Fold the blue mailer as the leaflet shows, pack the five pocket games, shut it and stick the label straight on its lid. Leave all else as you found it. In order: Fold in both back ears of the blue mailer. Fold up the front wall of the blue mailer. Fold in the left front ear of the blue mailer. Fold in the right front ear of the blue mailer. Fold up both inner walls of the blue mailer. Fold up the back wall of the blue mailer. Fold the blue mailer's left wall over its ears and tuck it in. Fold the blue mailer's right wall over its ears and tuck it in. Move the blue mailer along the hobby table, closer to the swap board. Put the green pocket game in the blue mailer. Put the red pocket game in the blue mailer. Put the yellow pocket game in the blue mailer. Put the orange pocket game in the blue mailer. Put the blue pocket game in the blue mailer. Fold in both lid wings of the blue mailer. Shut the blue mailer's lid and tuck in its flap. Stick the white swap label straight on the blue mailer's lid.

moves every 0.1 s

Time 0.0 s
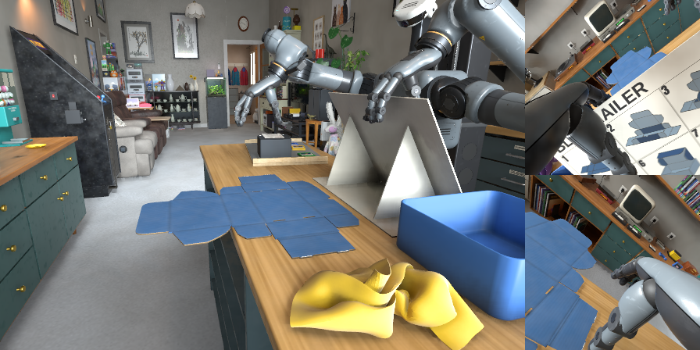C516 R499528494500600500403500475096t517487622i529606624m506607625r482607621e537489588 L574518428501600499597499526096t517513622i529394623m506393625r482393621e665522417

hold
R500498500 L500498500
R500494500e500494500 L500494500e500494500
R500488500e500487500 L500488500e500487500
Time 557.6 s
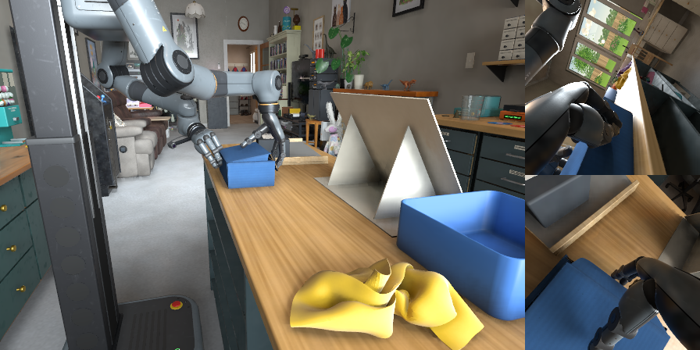C516 R499555506446583486580556520096t517487622i529605624m506606624r482607621e451494436 L465560494555577467480550584000t516455622i524449625m506453623r486457557e365493563

R493493498503500491500m500497501
R493491498503500490500
R492490498503500489500m500498501
R492489497502500489500
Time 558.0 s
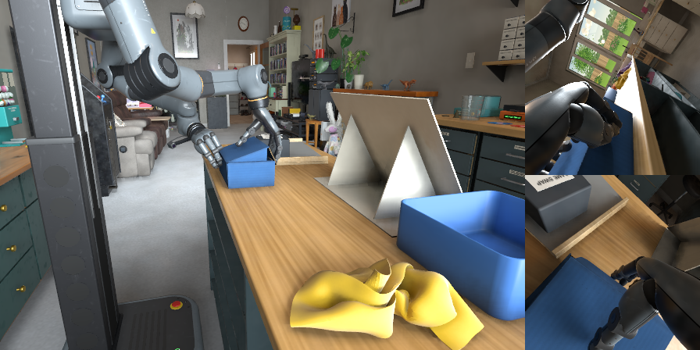C516 R497552505460591490588542523096t517487622i529605624m506606625r482607621e445496430 L465560494555577467480550584000t516455622i524449625m506453623r486457557e365493563

R494493498501500493500m500499501
R497497499
Rm500499500
Ri500502499
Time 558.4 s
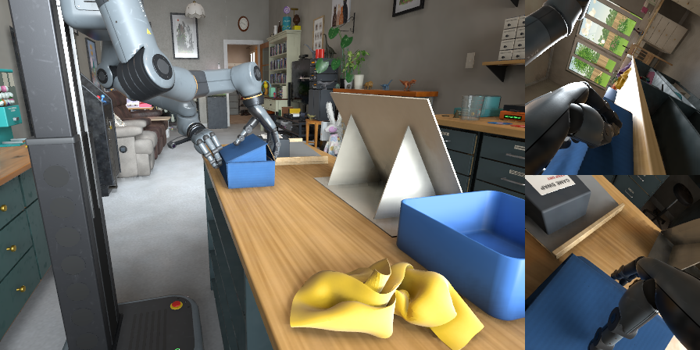C516 R496551505464593490590538523096t517487622i529605624m506606625r482607621e442496427 L465560494555577468480550584000t516455622i524449625m506453623r486457557e365493563

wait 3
Rm500499500
Ri500503499m500500499
hold
hold
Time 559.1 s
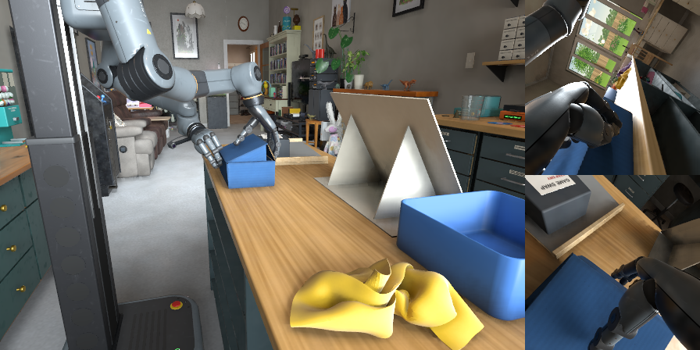C516 R496551505463593490590538523096t517487622i529607623m506607624r482607621e442496427 L465560494555577468480550584000t516455622i524449625m506453623r486457557e365493563

Ri500500499m500499501
hold
Ri500499500
Rm500498501
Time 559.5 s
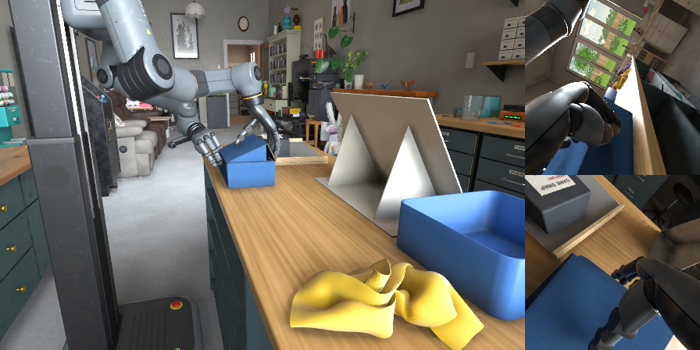C516 R496550505464593490590538523096t517487622i529607623m506608624r482607621e442496427 L465560494555577468480550584000t516455622i524449625m506453623r486457557e365493563

Ri500500499
Ri500501499
hold
Ri500502499
Ri500503498
Rm500499500
Ri500503498
Ri500503498
Ri500504498
Rm500498500
hold
Ri500504498
Rm500498500
hold
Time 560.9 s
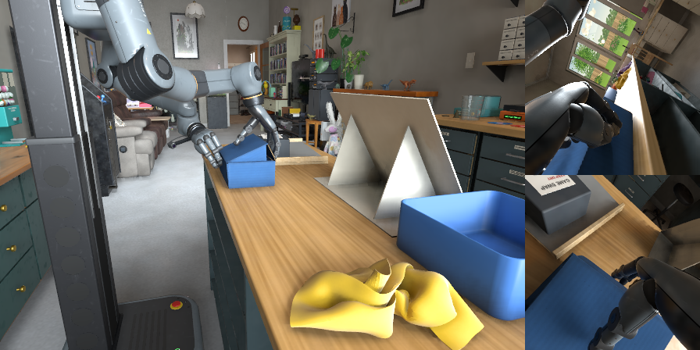C516 R496551505463593490590538523096t517487622i529607623m506607624r482607621e442496427 L465560494555577468480550584000t516455622i524449625m506453623r486457557e365493563

Ri500504498
hold
R499498500501501499500
R498495500501501497500
R497493499501500495500i500504498
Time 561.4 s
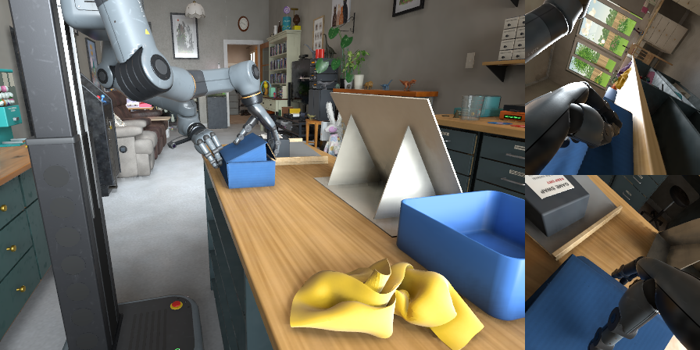C516 R496550505465593491591536522096t517487622i529608623m506608624r482607621e442496426 L466560494555577468480550584000t516455622i524449625m506453623r486457557e365493563

R495492498502500493500
R493494498502500492500
R492496498502500492500m500497501
R490499498502500492500
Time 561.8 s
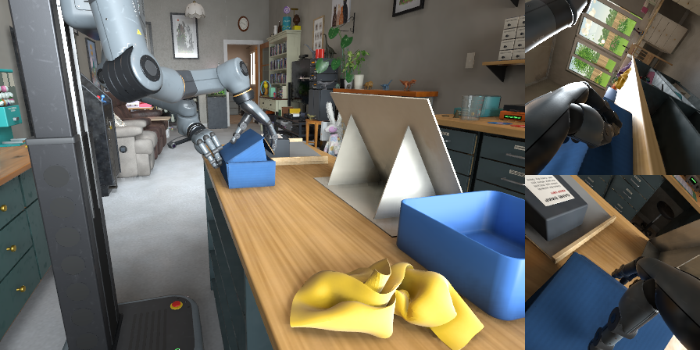C516 R493547504478597495594523524096t517487622i529608622m506608624r482607621e437496422 L465560494555577468480550584000t516455622i524449625m506453623r486457557e365493563

R489501497502500492500m500496501
R490502497502500494500
hold
hold
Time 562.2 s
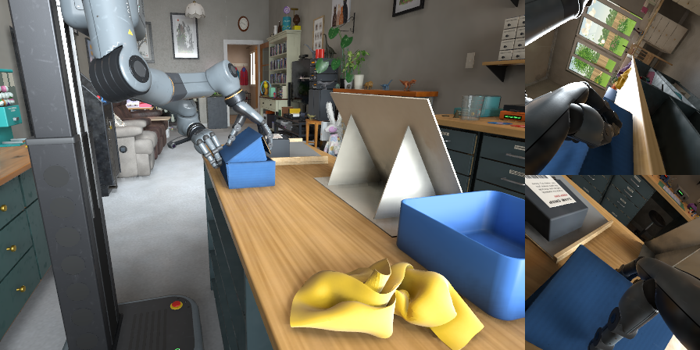C516 R490547503485599497596516524096t517487622i529608622m506608624r482607621e433496418 L465560494555577468480550584000t516455622i524449625m506453623r486457557e365493563

Rm500495501
hold
Ri500502499
Ri500499501
hold
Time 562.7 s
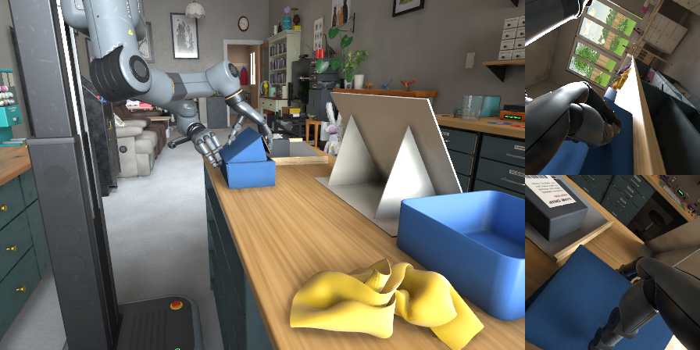C516 R491547503485599497596516524096t517487622i529608623m506607625r482607621e433496418 L465560494555577468480550584000t516455622i524449625m506453623r486457557e365493563

Ri500499501
Ri500498501
hold
hold
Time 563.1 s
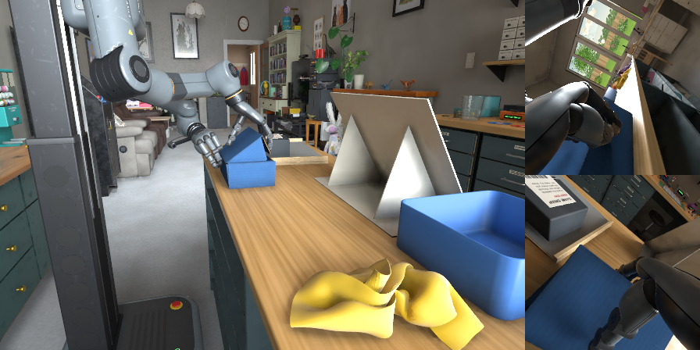C516 R491547503485599497596516524096t517487622i529607623m506607625r482607621e433496418 L465560494555577468480550584000t516455622i524449625m506453623r486457557e365493563

hold
hold
hold
hold
Ri500498501
hold
Rm500497500
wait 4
Rm500498500
hold
hold
hold
Rm500498501
hold
Rm500499501
hold
Ri500499500
R497503500500500497500 L501500500501500497500
